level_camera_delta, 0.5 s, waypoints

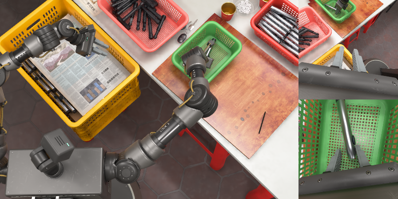R 179 1835 859, 18 91 37, 90 0 -43, 38. L -248 1563 787, 69 72 -6, -15 5 -99, 23. Camera 1867, -4 94 34, 100 4 0

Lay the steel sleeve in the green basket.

R499455498500500500500 L500500500
